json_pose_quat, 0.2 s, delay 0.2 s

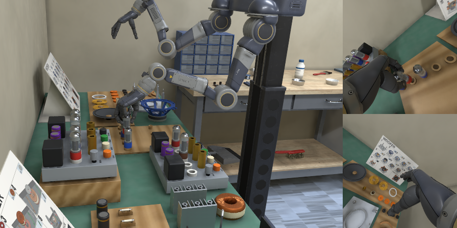R 541 -377 375, 0 0 -100, 100 0 0, 96, tips 15 -12 123, 21 106 124, 4 106 125, -13 107 122, -28 104 102. L 598 166 103, 0 0 -100, -100 0 0, 23, tips 15 -28 124, 24 -65 125, 6 -66 125, -9 -40 61, -20 -40 55. Base. Camera 774 1480 595, -25 -91 -33, -97 25 6
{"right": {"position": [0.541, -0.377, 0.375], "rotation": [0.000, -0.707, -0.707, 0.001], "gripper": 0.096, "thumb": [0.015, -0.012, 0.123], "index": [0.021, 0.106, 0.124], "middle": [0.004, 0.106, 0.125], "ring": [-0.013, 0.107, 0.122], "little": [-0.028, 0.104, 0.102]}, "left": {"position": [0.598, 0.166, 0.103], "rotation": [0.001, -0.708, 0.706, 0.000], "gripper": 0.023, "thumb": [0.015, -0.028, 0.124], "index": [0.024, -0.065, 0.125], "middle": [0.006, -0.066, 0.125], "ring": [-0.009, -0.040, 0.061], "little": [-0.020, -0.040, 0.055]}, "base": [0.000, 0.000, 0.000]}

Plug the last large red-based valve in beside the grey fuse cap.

{"right": {"rotation": [0.000, -0.707, -0.707, 0.002]}, "left": {"position": [0.581, 0.203, 0.181], "rotation": [-0.001, -0.755, 0.656, 0.001], "gripper": 0.008, "thumb": [0.019, -0.059, 0.112], "index": [0.021, -0.049, 0.120], "middle": [0.006, -0.051, 0.119], "ring": [-0.010, -0.041, 0.058], "little": [-0.021, -0.040, 0.052]}, "base": [0.000, 0.000, -0.001]}
